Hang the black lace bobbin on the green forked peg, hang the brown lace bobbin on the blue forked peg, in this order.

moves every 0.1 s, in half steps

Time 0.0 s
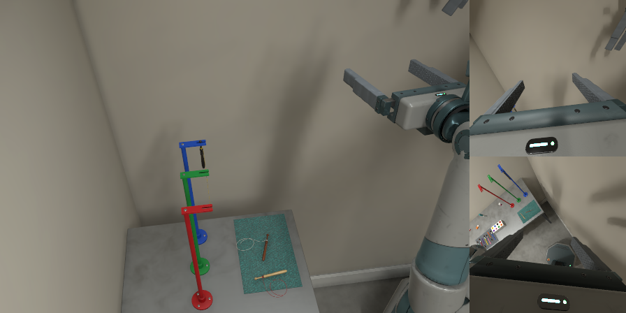C544 R623618494459591498554526580128e725533532 L564613425470515594595507530128e583685342

R504498500 L504498500500500500493
L500500502498496498500
L492504501496490494486
L469518510493484487500
L438538517491478481489
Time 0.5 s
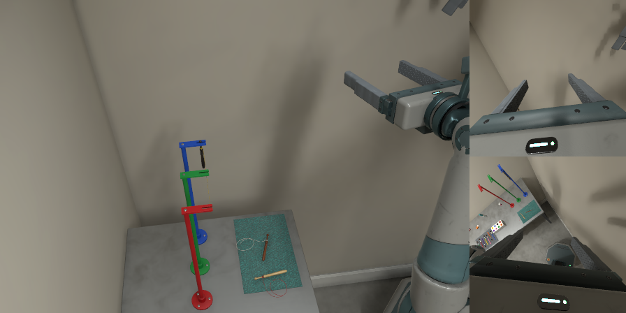C544 R623618494459591498554526580128e725533532 L561615426465519592594504535097e583683341

L410556527492474477500
L393568532492474475490
L387576533492476475500
L385580535492478477488
L389584535492478479500
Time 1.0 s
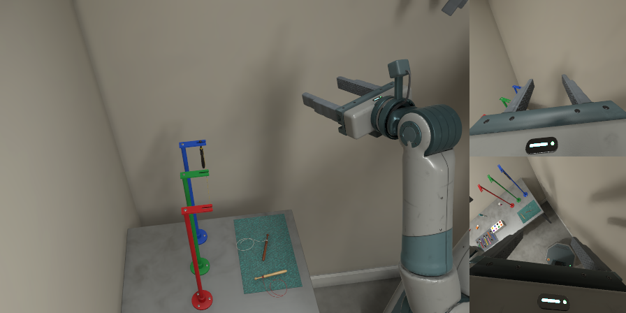C544 R623618494459591498554526580128e725533532 L537630433454531583586490551074e584683339

L393586535492476479488
L399592536492474479500
L403596538490472479485
L409604539486470479500
L414608541484468479486
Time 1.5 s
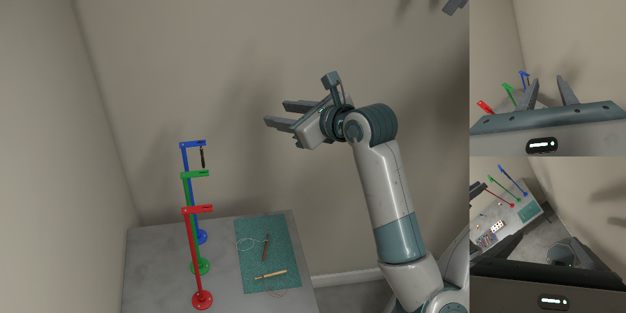C544 R623618494459591498554526580128e725533532 L516651441446546571572482567035e581680340

L427610540482466478500
L439606539482462478497e453492556
L449602536480460478500e450508574
L455598535480460478500
L459592535478460480500
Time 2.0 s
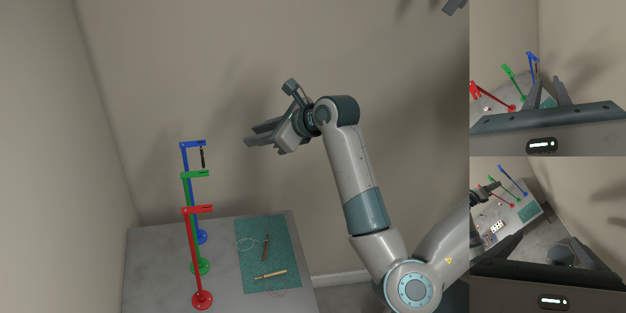C544 R623618494459591498554526580128e725534532 L502674448439564547548483586030e572679352

L459588535477460482500
L457582535477460482500
L455580536477458482500
L449576536479458482500e457490609
L441572537479460484500e454462595
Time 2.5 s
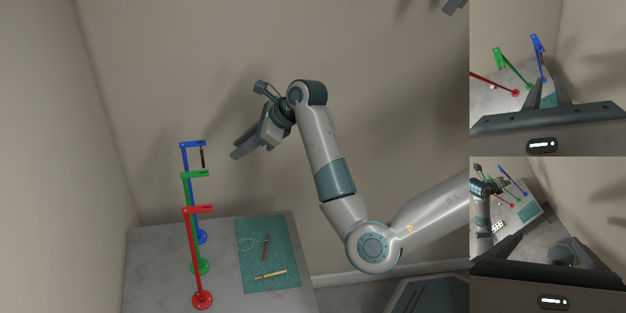C544 R623618494459591498554526580128e725534532 L492692456440578517519493598030e563683375

L436558527481466488500e456446575
L438542519487474491500e463448561
L455522510492484495500e474462544
Le488480521
L494500502500498500500
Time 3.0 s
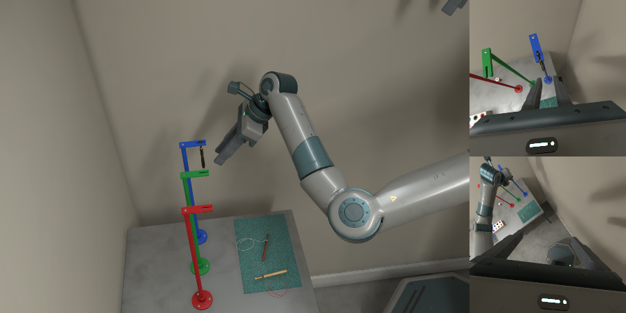C544 R623618494459591498554526580128e725533532 L481700459443582502503500600030e556674387

hold
hold
hold
hold
hold
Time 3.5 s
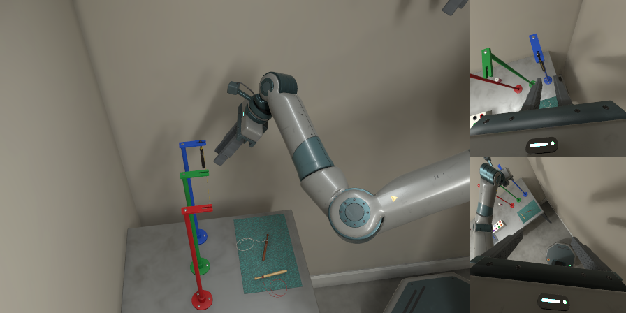C544 R623618494459591498554526580128e725533532 L481700459443582502503500600030e556674387

L506494502
hold
hold
hold
hold
L487506493
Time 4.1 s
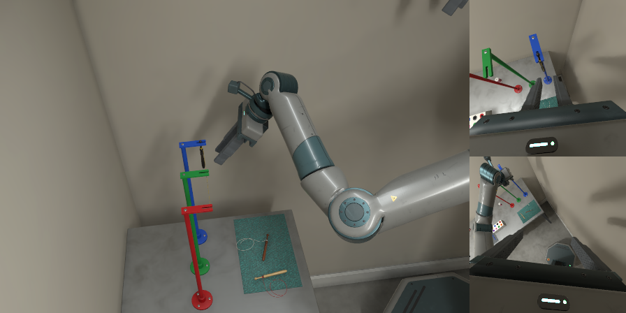C544 R623618494459591498554526580128e725533532 L481700460443582502503500600030e556674387

L469516487
L455518486500502500500
L455512490
L460504497
L468498499
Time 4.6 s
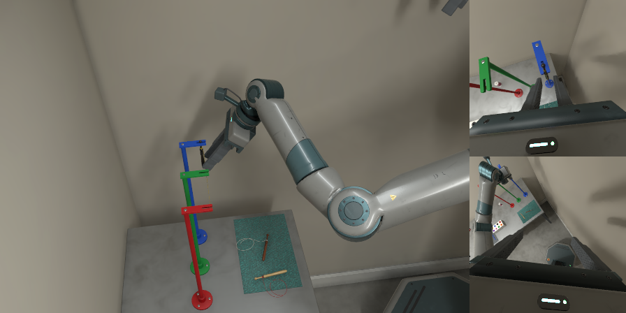C544 R623618494459591498554526580128e725533532 L473703457443582503504500600030e555673388

L482496501
hold
L500496500
L502496500500500502470
hold
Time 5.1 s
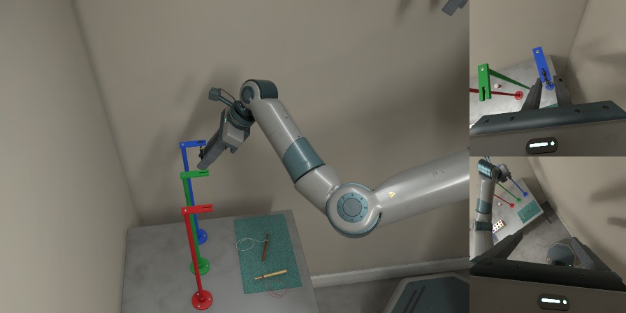C544 R623618494459591498554526580128e725533532 L470703458443582503504500600028e555673389

L504498500500500500500
hold
hold
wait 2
L506494500
L508490501
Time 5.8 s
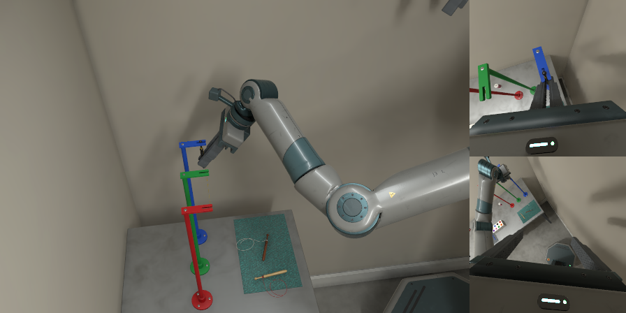C544 R623618494459591498554526580128e725533532 L470703458443582503504500600008e555673389

L520488502
L532490503
L544494500
L547496492500498500500
L541498461500496498500
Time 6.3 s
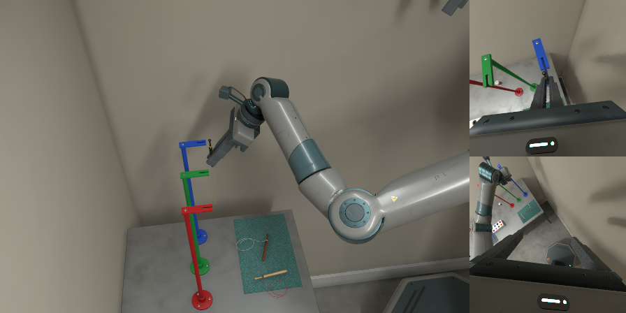C544 R623618494459591498554526580128e725533532 L477702457442582503504500600008e556673386

L532498428502494498500
L530498398502492498500
L531498388500492498500
L523498393498492500500
L507498410
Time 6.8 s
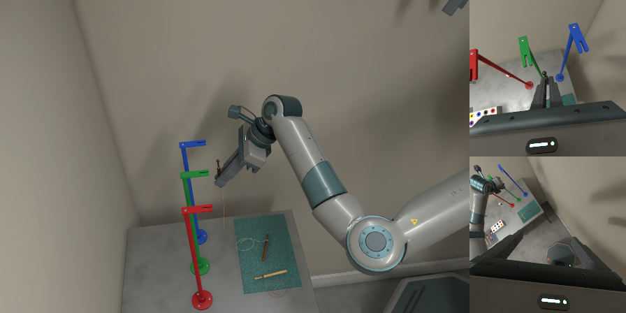C544 R623618494459591498554526580128e725533532 L482702436443582500499499600008e561672368

L491498443
L478496472
L481498492
hold
hold
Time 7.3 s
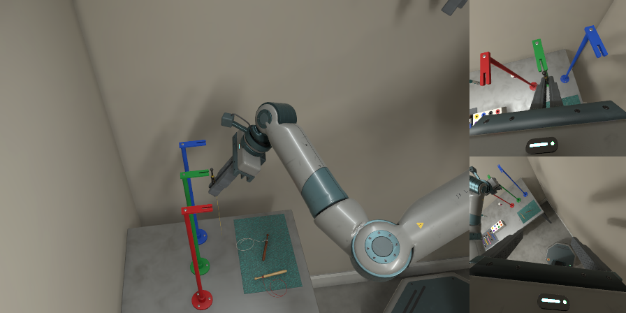C544 R623618495459591498554526580128e725533532 L478702431443582499498500600008e562670364

hold
hold
hold
L504496500
hold
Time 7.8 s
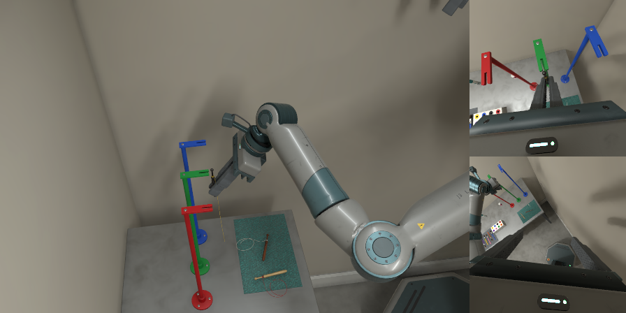C544 R623618494459591498554526580128e725533532 L479702431443582499498500600008e562670363

L504496500
hold
hold
hold
hold
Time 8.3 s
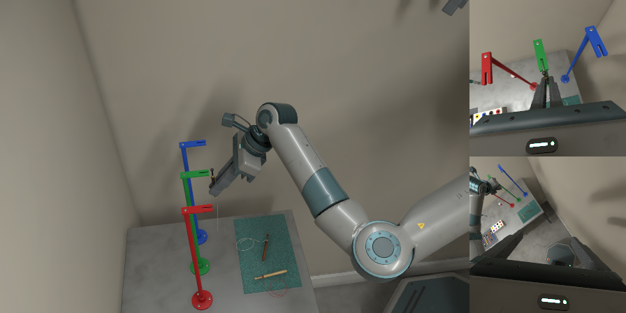C544 R623618494459591498554526580128e725533532 L479702431443582499498500600008e562670363

hold
hold
hold
hold
hold
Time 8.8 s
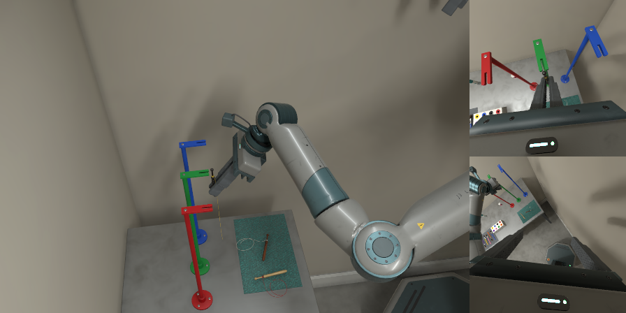C544 R623618494459591498554526580128e725533532 L479702431443582499498500600008e562670363

hold
hold
hold
hold
hold
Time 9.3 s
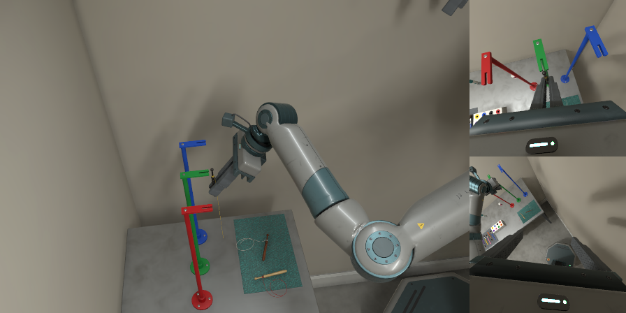C544 R623618494459591498554526580128e725533532 L479702431443582499498500600008e562670363

hold
hold
hold
hold
hold
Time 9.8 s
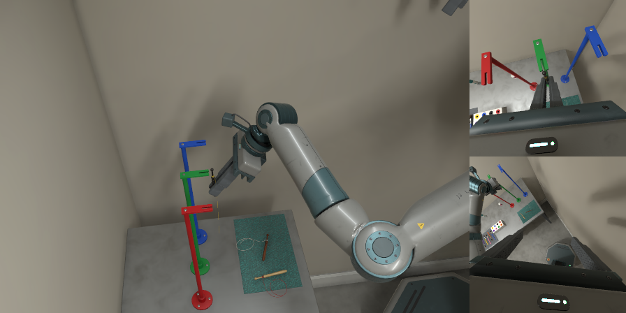C544 R623618494459591498554526580128e725533532 L479702431443582499498500600008e562670363

hold
hold
hold
hold
L500498500
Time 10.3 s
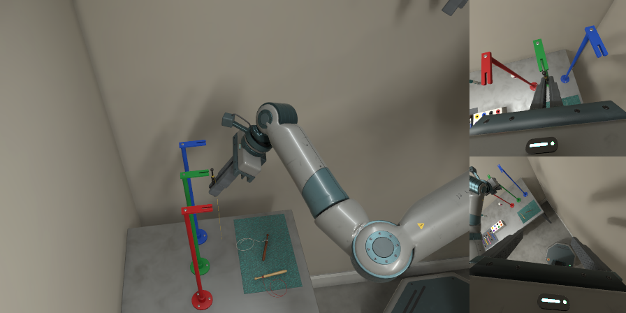C544 R623618494459591498554526580128e725533532 L479702431443582499498500600008e562670363

L496498500
L490498499
L486498499
L482498499
L482498499
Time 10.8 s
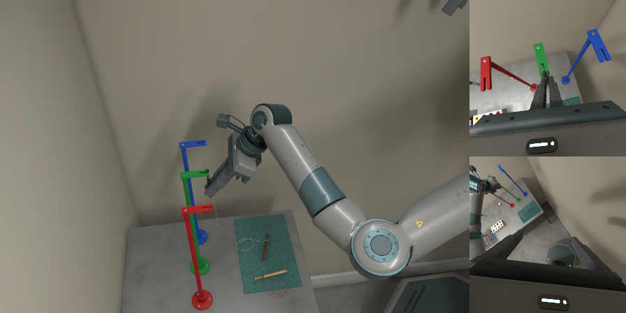C544 R623618494459591498554526580128e725533532 L475702431443582499498500600008e561670364

L484500497
L488502497
hold
L500500500
hold
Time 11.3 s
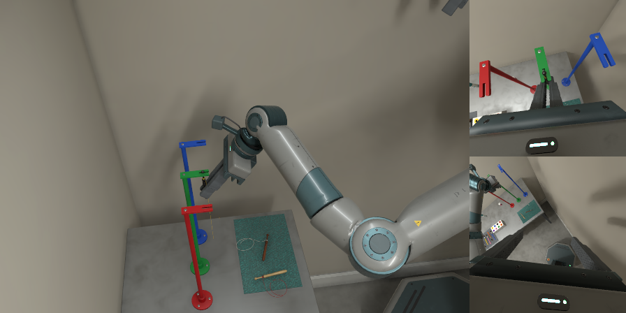C544 R623618494459591498554526580128e725533532 L473703430443582499498500600008e561670365

hold
hold
L504498500500498500522
hold
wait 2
L506496500
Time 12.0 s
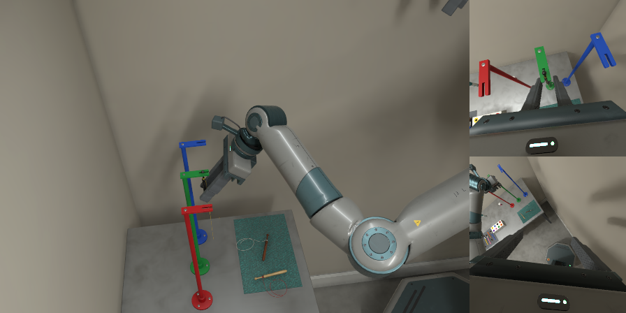C544 R623618494459591498554526580128e725533532 L473703430443582499497500600030e561670366

L524496500
L544498502500502500500
L562500503500506498500
L570504504498514496500
L562514507499524490500
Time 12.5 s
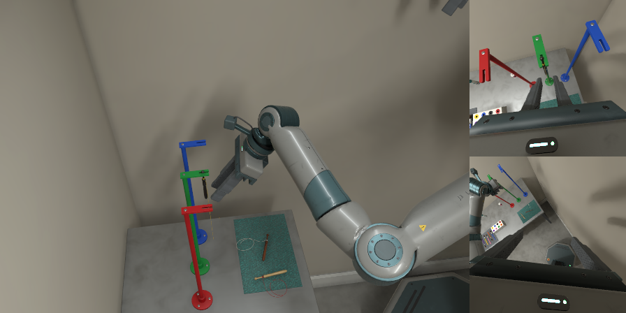C544 R623618494459591498554526580128e725533532 L481703431443582500500500600030e563670361

L547522510499534486500
L533530513501542482500
L523534514502544480500
L519536514502546480500
L517538515501546482500
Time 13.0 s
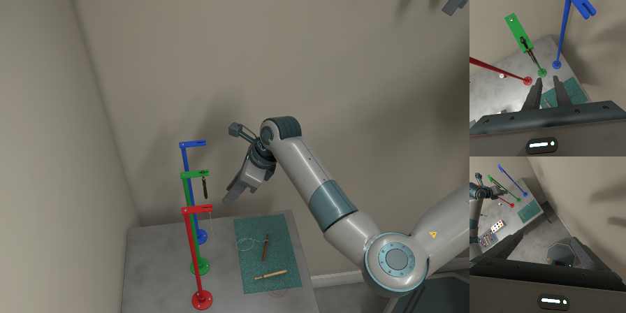C544 R623618494459591498554526580128e725533532 L488710433456589515528498596030e565669355

L517540513503546484500
L517544513503546486500
L519548512505546488500
L521550512505548490500
L523554510507548493500
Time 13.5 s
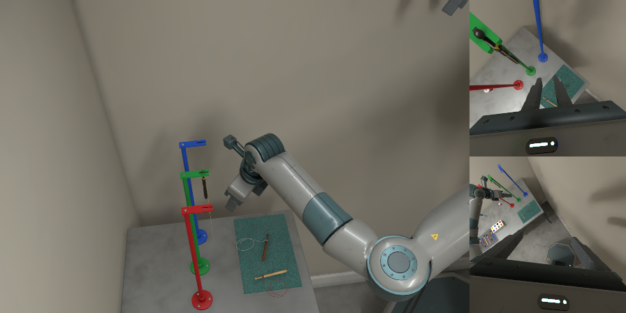C544 R623618494459591498554526580128e725533532 L492720436473592529559492580030e566670354

L525556508506548495500
L530560506508548497500
L532560505508548499500
L536562501508548501500
L538562499508548505500
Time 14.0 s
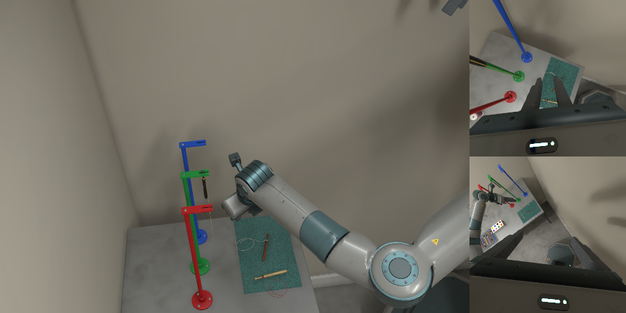C544 R623618494459591498554526580128e725533532 L497734437488591541583486554030e569674353

L540562497509548507500
L541562495507548509500
L539560495507546509500
L539560495505546510500
L539562493505546512500
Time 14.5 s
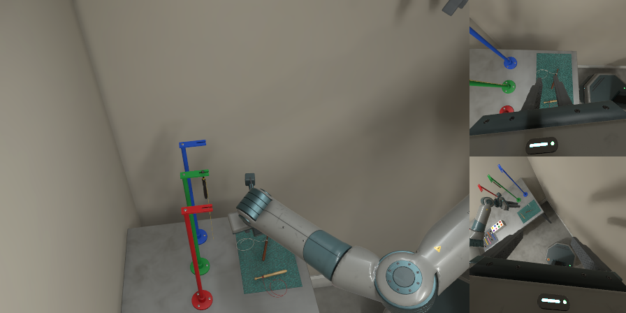C544 R623618494459591498554526580128e725533532 L505747436499588548597489522030e572679351

L537562493505548512500
L535562493503546512500
L532562497503544512500
L526560500501536512500
L520550502501526508500
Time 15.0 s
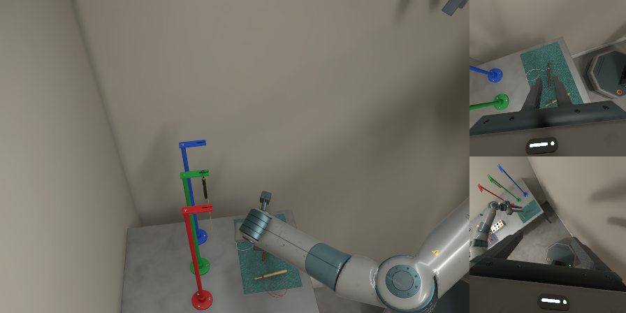C544 R623618494459591498554526580128e725533532 L511761435507587549599498489030e574685353

L512532503500516506500
hold
L504502500
hold
hold
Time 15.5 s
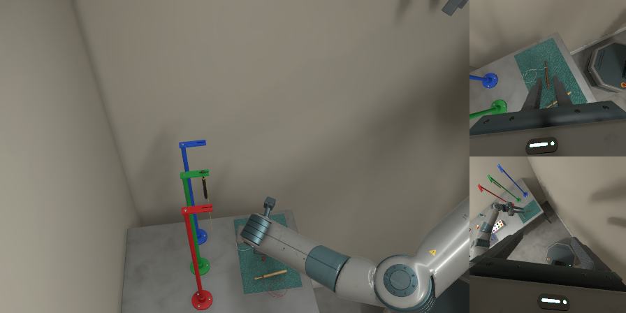C544 R623618494459591498554526580128e725533532 L512766436509587549598500482030e575687355

L502512504
L501528510500500500497
L501548518500502500500
L500560520500502500500
L500562520
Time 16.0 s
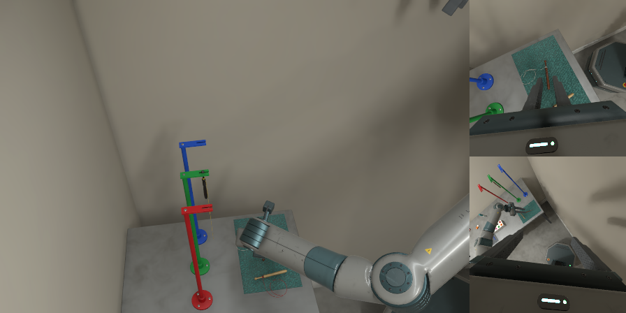C544 R623618494459591498554526580128e725533532 L512773438509587549598500481027e574691360

L503554518
L503542514
L503530508
hold
L504506502
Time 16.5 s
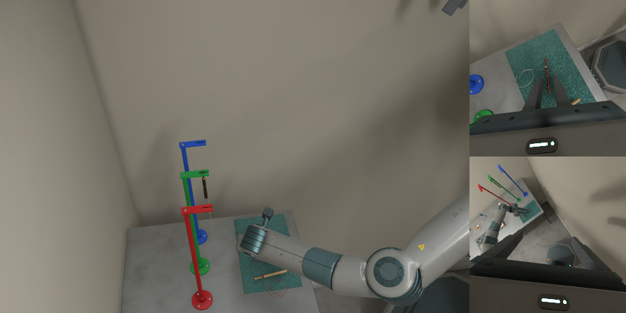C544 R623618494459591498554526580128e725533532 L512782441510587549598500481027e575696365

hold
L504498500500500500473
hold
hold
hold
L502496502
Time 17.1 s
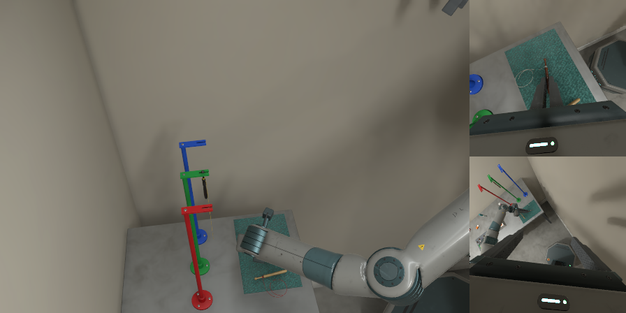C544 R623618494459591498554526580128e725533532 L512782440510587549598500481008e575696365

L502482502
L502468502
L502456500
L504458498
L504468500
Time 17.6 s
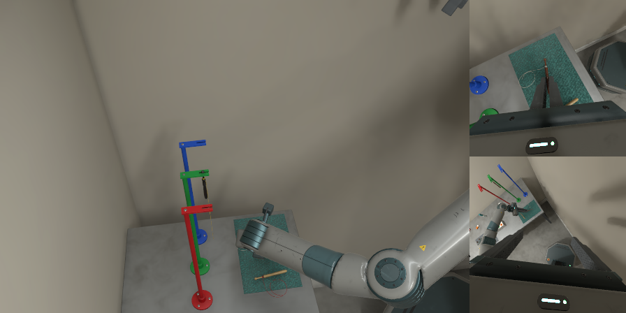C544 R623618494459591498554526580128e725533532 L512777441509587549598500481008e574693363

hold
hold
hold
hold
hold
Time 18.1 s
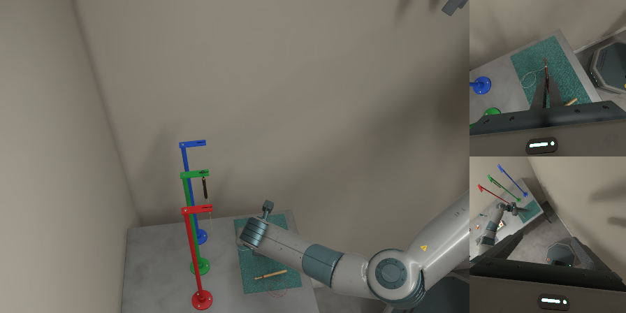C544 R623618494459591498554526580128e725533532 L512775441510587549598500481008e574692362

L500482506504498504500
L493468513507494511500
L484456527512490521500
L477450540516484527500e521502468
L470448548522482532500
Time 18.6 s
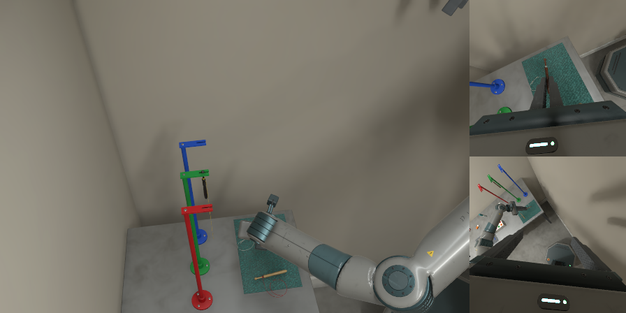C544 R623618494459591498554526580128e725533532 L509768445496584555598513488008e576691357

L466446553523480534500
L462448553525478534500
L460448553527478534500
L460450551529478532500
L460450549529478532500
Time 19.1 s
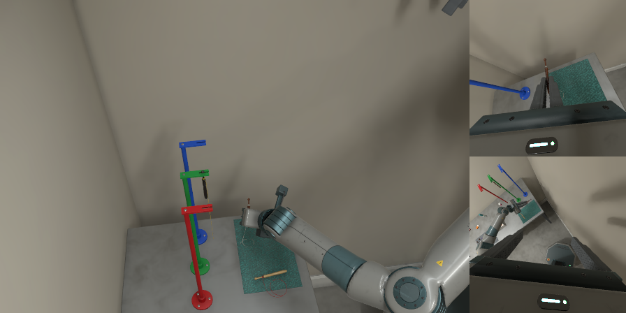C544 R623618494459591498554526580128e725533532 L500758456468568566593536508008e581694353

L460450543532478531500
L461448539532476529500
L461448535534476527500
L463448531534478527500
L466446525536478525500
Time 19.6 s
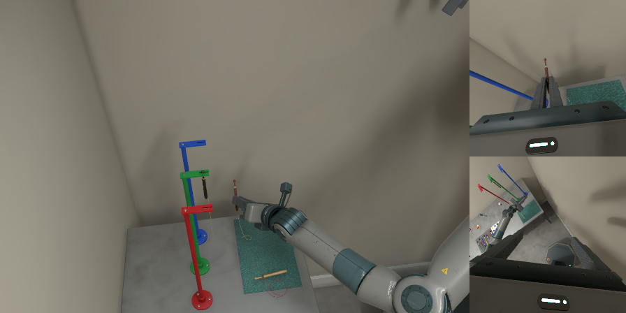C544 R623618494459591498554526580128e725533532 L491747464445543572581549532008e588704357

L468446518536478525500
L471444512536478523500
L475442506536480523500
L478440502538480523500
L482438499538478523500
